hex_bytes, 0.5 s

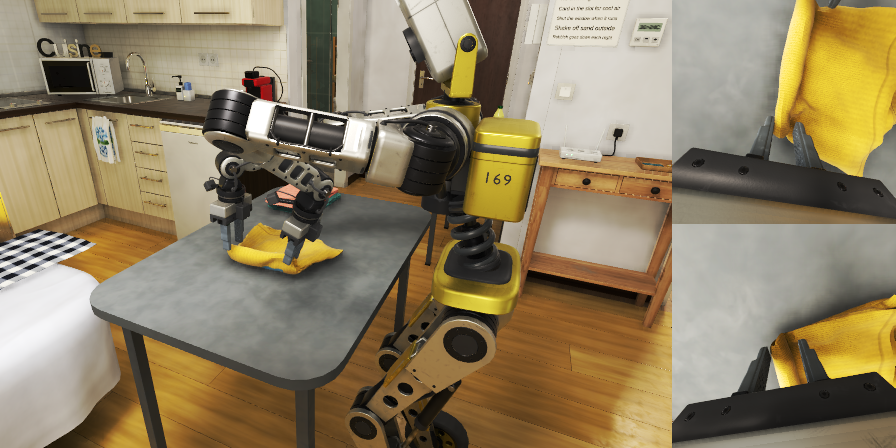R -260 488 961, -5 100 2, 41 0 91, 40. L -100 488 887, -30 95 13, 41 0 91, 27. Base. Camera 545, 1 41 91, 100 -2 0

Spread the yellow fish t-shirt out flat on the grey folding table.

86E7FA5E48027A78029DC8428045D280B7A280A9CE800800800
